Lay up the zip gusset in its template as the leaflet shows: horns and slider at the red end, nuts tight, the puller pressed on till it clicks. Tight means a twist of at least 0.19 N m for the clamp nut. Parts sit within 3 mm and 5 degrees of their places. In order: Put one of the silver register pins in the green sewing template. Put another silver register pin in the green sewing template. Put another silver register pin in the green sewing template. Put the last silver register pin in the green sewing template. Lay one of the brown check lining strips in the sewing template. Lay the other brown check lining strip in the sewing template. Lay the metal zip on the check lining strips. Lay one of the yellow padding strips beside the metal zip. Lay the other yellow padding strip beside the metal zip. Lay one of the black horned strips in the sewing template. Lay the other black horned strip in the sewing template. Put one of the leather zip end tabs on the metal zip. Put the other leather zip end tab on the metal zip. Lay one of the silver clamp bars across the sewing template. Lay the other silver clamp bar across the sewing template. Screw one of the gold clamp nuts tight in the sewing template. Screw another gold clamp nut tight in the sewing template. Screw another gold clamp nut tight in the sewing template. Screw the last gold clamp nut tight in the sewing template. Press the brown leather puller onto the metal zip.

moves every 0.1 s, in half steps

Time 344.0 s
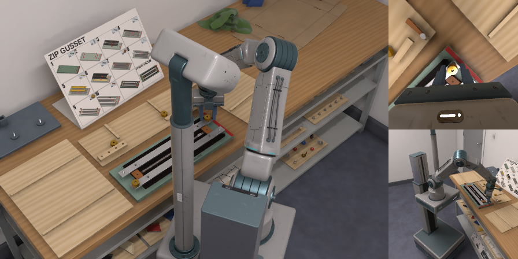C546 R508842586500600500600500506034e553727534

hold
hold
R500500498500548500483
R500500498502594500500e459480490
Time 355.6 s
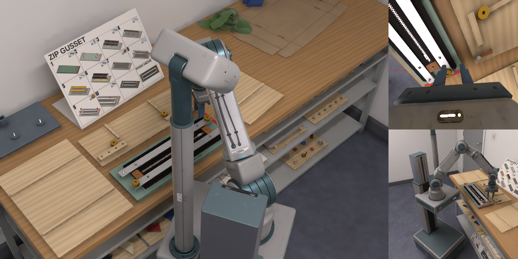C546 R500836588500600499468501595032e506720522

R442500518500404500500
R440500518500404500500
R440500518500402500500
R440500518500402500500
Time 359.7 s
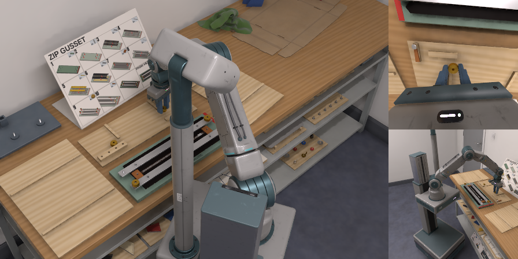C546 R467840596500600500436500423025e508731535

R482458456500446500500
R474482438499422498500
R468496424499406498500
R464498415498402500500
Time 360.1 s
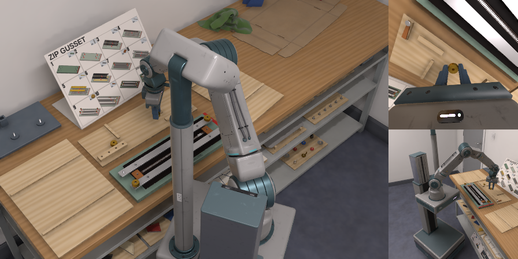C546 R461835581500600500495500400025e511725530

R463498410500400500500e502476474
R463500410500400498500
R461502410500400498500
R462500412499398498500
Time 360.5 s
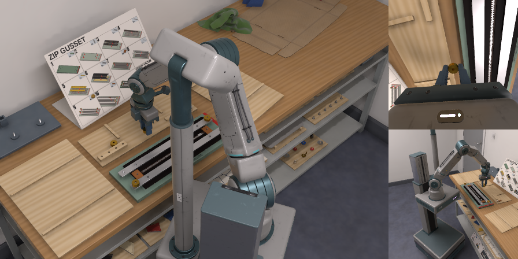C546 R453834561500600501566500424025e511720524

R462500412498398500500
R462500412498400500500
R463500410500400500500
R463500410500400500500
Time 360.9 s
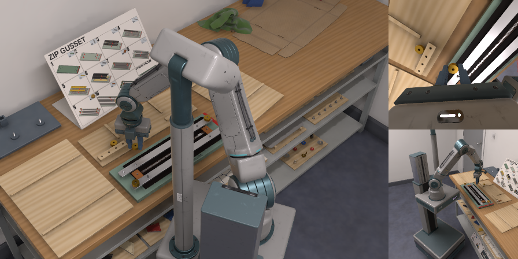C546 R446834544500600500598500482025e511719523

R462500414500400498500
R465502419499404498500
R471504433498418500500
R479508451500436500500
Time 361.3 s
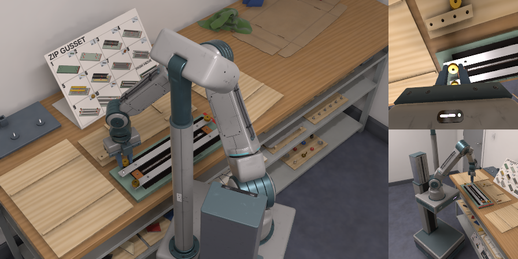C546 R438835526500600500583500556025e508721524

R488514472500462500500
R495518488498484500500
R500514498
hold
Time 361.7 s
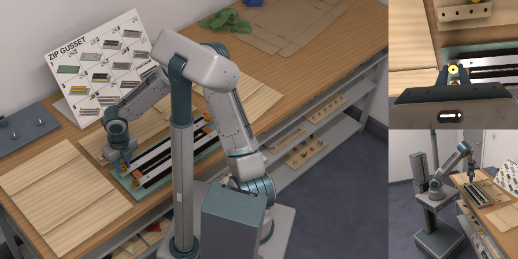C546 R437838523500600500575500566025e506723526

hold
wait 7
R500502498
R499504498
R500506500
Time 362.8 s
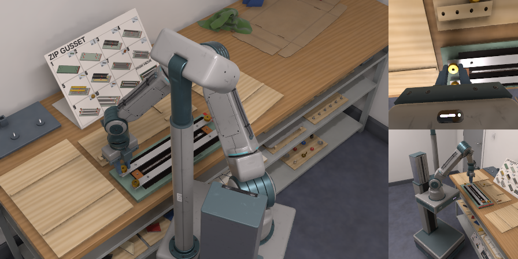C546 R437839523500600500576500565025e505723526

R500506500
R500508500
R500508500
R500508500
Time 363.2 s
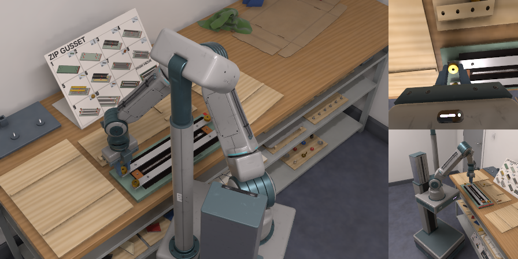C546 R437840523500600500576500565025e505724526

hold
hold
R500504498500550502500
R500504498500598502500
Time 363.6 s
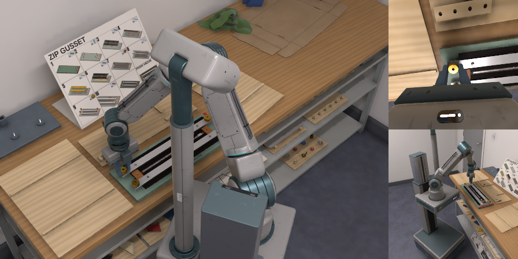C546 R437840523500600500579500562025e504723525

R500504498500616500500
R500504498500618502500
R500504498500618502500
R500502498500618502500
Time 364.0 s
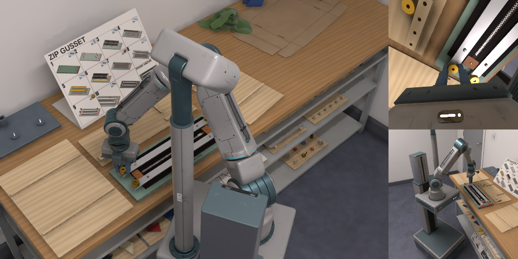C546 R437841523500600500595500469025e500719516

R500502498500618502500
R500502498500618502500
R500502498500618502500
R500502498500618502500e477490459
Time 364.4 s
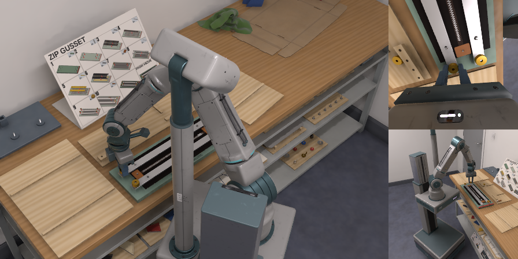C546 R437841523500600500536500407024e496717508

R500502498500618502500
R500500498498618501500
R500500498498618501500
R501500496500618502500
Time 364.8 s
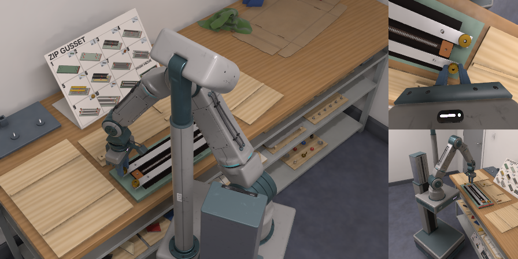C546 R437841523500600500460500408024e491715501

R501500496500618502500
R501500496498616501500
R501500496498616501500
R501500496498618501500
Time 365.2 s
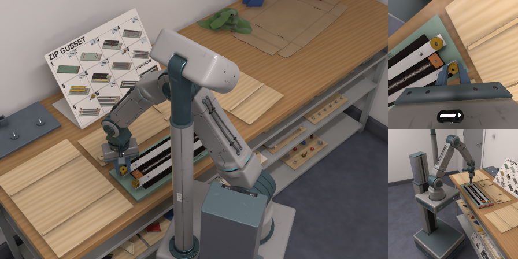C546 R437841523500600501401500484024e487715494

R501500496498618501500
R501500496500616502500e480504464
R501500496500616502500
R501500496500618502500
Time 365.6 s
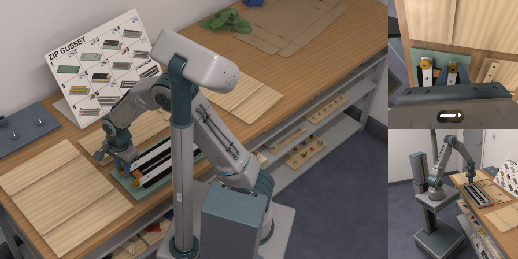C546 R437841523500600500425500567024e483716487

R501500496498618501500
R501500496498616501500
R501500494498616500500
R501500494498608500500
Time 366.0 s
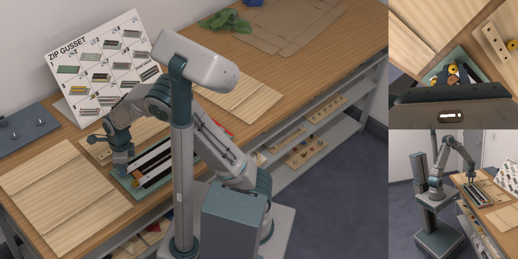C546 R437841524500600500505500600024e479717480

R501500494498568500500
R501500494500524500500
hold
hold
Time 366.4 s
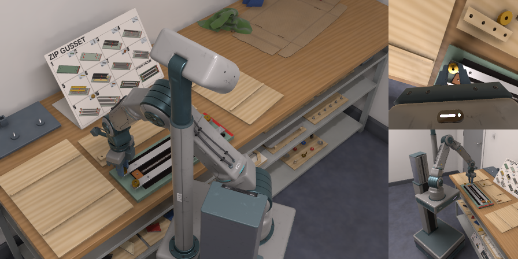C546 R437841524500600501535499594024e478718477

R500500500500500500500
hold
hold
hold
R501500496498450500515
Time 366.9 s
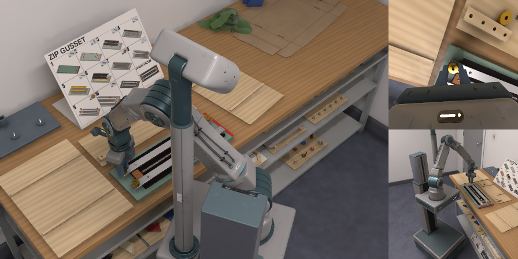C546 R437841524500600501535499594024e478718477

R500500494499404498510
R500498498500388498500
R500498500500388500500
R501500502500388500500
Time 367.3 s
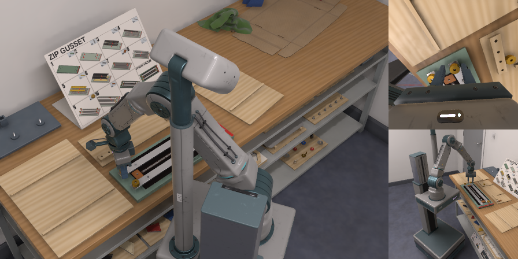C546 R437841523500600500459500591039e482716484

R501500502502388500505
R500500500500388500500
R500500500500388498500
R500500500500388498500
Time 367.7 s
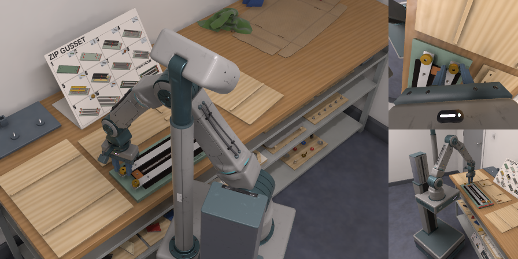C546 R437841523500600500404500529034e486715491

R500498500500388500500
R502498500500388500500
R502500500502388499500
R500500500502390499500
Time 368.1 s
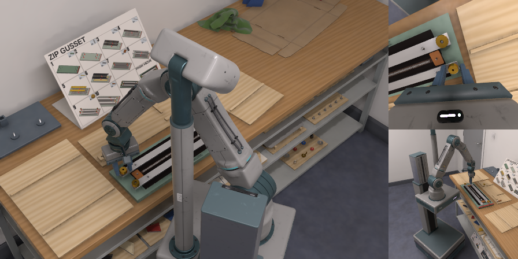C546 R437841523500600500416500446034e490715497

R500500500500390498500
R500500500500388498500
R500500500500388498500
R502500500500388498500
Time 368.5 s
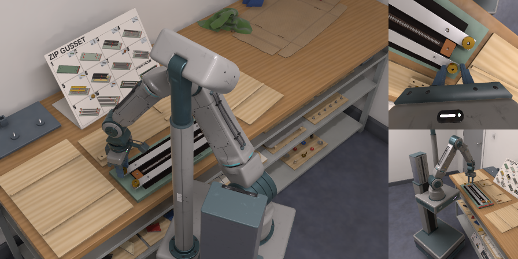C546 R437841523500600501484501401034e493716504

R502500500500388498500
R500500500500388498500
R500500500500388498500
R500502500500388498500
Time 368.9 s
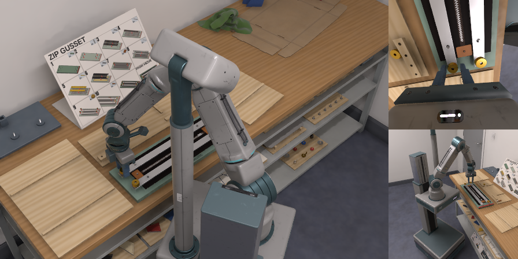C546 R437841523500600500556500417034e497718512

R500502500500390498500
R500500500500390498500e516512533
R502500500500388498500
R502500500500388498500
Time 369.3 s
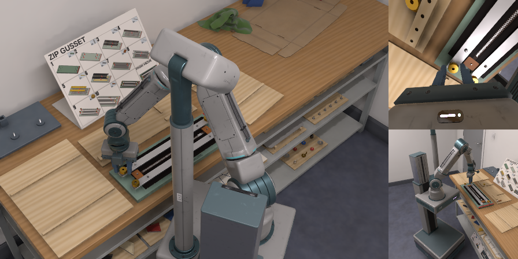C546 R437841523500600501600500498034e501721519

R500500500499388498500
R500500500499388498500
R500502500500396500500
R500500500500436500500
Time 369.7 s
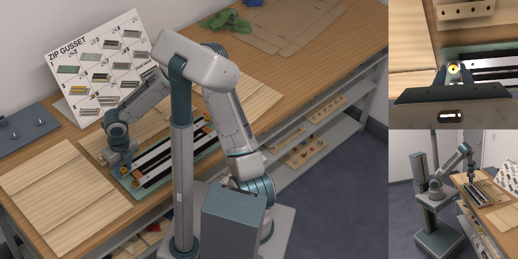C546 R437841523500600500569500572034e505726528

R500500500500478500500
hold
hold
R502500500500548500483
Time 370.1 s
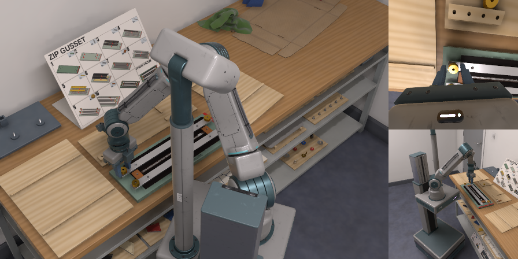C546 R437841523500600500561500579034e506726529

R500500498500596502500
R499498498500612502500
R500498498500612502500
R500498498500612502500
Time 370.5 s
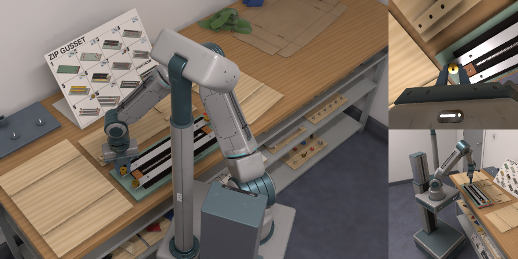C546 R437841523500600500599500513023e502722521

R500498498500612502493e480480456
R500498498500612502504
R500498498500612502500
R500498498499612504500
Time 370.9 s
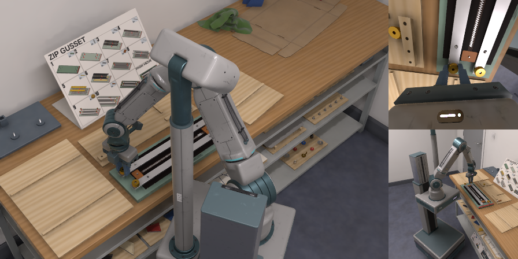C546 R437841523501600500575500434023e497718513

R500498498499612504500
R500498498500612502500
R500498498500612502500
R500498498500612502500
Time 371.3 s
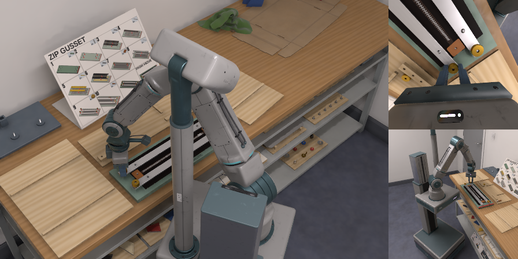C546 R437841523500600500500500400023e494716506

R501498496500612502500
R501498496500612502500
R501498496498612501500
R501498496498612501500
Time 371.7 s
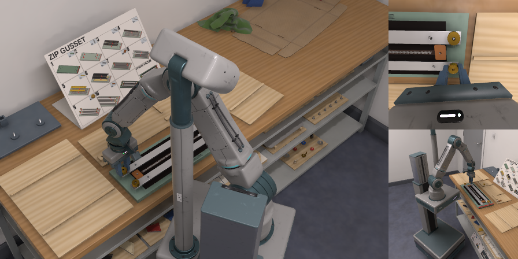C546 R437841523500600500424500435023e490715499

R501498496498612501500
R501498496498612501500
R501498496498612501500e480500464
R499498496500612502500
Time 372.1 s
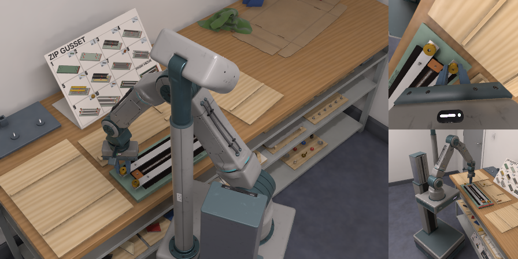C546 R437841524500600500400500504023e486715492

R500498494500612502500
R500498494500612502500
R500498494498612501500
R500498494498610501500
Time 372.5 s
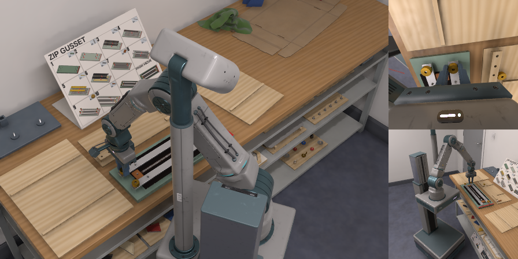C546 R437841524501600500446500584023e482716485

R500498494500610502500
R500498494500612502500
R500498494500604502500
R500498494500564502500
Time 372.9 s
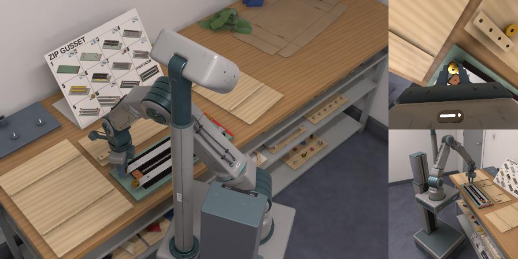C546 R437841524500600500516500599023e478718478

R499498496498522500500
R499498496498504500500
hold
R500500500500500500500
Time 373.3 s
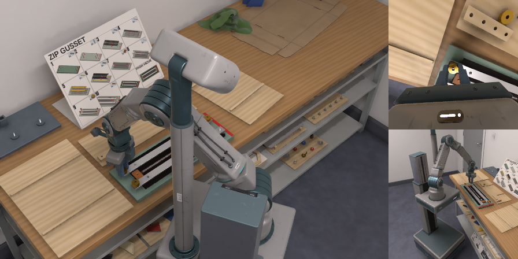C546 R437841524500600500535499593023e477718477

hold
hold
hold
R500500500500500500500
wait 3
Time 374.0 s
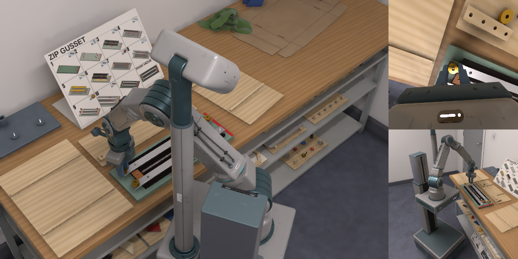C546 R437841524500600500536499593023e477718477

R500500500500490500515
R500498498500448500511
R499498496500408500500
R499498496500390500500
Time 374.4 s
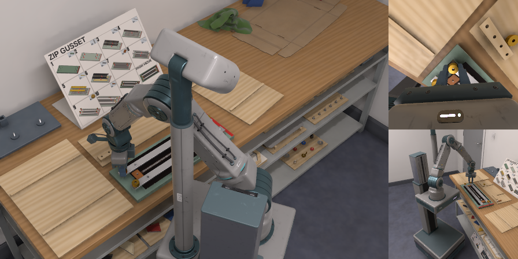C546 R437841524500600500490500600023e479717481

R499498496500388500500
R501498496500388500500
R502498500500388498500
R501500502502388499500
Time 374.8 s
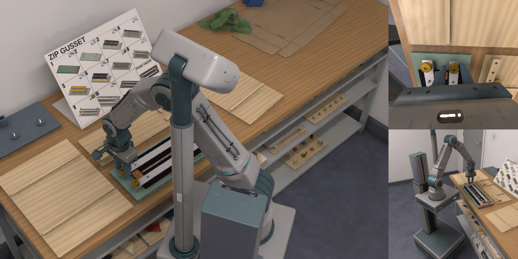C546 R437841523500600500425500566034e484716488

R500500500500388500500
R500500500500388500500
R500500502500388500500
R500500500500388498500
